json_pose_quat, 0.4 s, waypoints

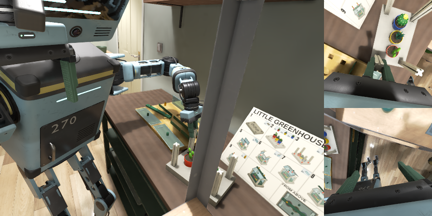R 367 -228 466, 0 0 -100, 0 -100 0, 110. L 469 322 143, 25 -7 -96, -24 -97 0, 19. Base. Camera 657 -350 600, -43 79 -44, 86 50 7
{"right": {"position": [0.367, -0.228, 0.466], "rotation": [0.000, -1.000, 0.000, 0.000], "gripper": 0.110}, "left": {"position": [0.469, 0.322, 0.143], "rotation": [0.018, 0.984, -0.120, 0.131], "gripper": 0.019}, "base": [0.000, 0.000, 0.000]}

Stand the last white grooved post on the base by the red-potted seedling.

{"right": {"position": [0.367, -0.228, 0.467]}, "left": {"position": [0.470, 0.322, 0.119], "rotation": [0.018, 0.984, -0.120, 0.132], "gripper": 0.011}}
